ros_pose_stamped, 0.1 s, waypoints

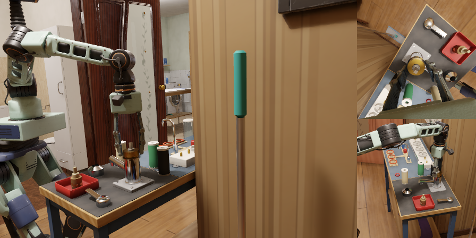R 627 -190 126, 1 0 -100, -91 -42 -1, 55. Camera 1028 -974 365, -28 94 -17, 96 28 -5
pose: {position: {x: 0.6267, y: -0.1904, z: 0.1257}, orientation: {x: -0.842, y: 0.539, z: -0.002, w: 0.004}}
gripper: {position: 0.0550}

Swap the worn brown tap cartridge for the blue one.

pose: {position: {x: 0.6267, y: -0.1899, z: 0.1256}, orientation: {x: -0.841, y: 0.541, z: -0.002, w: 0.004}}
gripper: {position: 0.0389}
